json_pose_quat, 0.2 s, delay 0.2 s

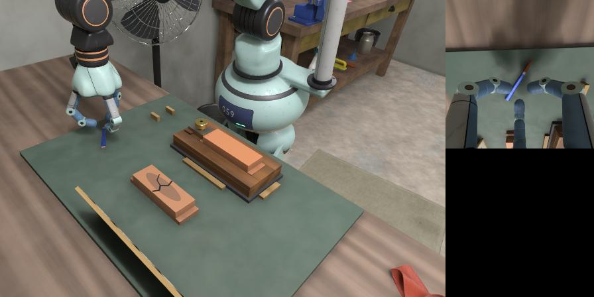R 503 -12 41, 0 0 -100, -82 58 0, 28, tips 0 -22 132, 19 11 132, -19 11 132. Base. Camera 821 562 468, -63 -48 -61, -65 76 7
{"arm": {"position": [0.503, -0.012, 0.041], "rotation": [0.002, -0.459, 0.889, -0.001], "gripper": 0.028, "thumb": [0.000, -0.022, 0.132], "index": [0.019, 0.011, 0.132], "middle": [-0.019, 0.011, 0.132]}, "base": [0.000, 0.000, 0.000]}

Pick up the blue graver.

{"arm": {"position": [0.504, -0.011, 0.026], "rotation": [0.001, -0.460, 0.888, -0.002], "index": [0.019, 0.011, 0.133], "middle": [-0.019, 0.011, 0.133]}}
